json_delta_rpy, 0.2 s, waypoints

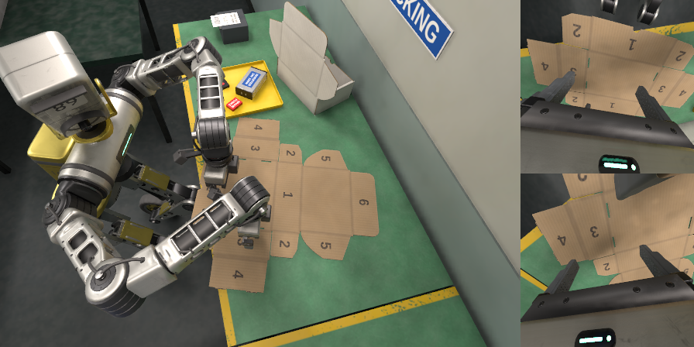R 483 -167 128, -2 13 -99, -3 99 13, 110. L 396 -78 160, 0 0 -100, 0 100 0, 110. Base. Camera 537 -459 881, -6 50 -86, 99 12 1

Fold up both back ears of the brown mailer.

{"right": {"position": {"x": 3.2, "y": -2.2, "z": 3.0}, "rotation": {"roll": -1.9, "pitch": -0.7, "yaw": -0.5}}, "left": {"position": {"x": 0.0, "y": -0.2, "z": 0.4}}}
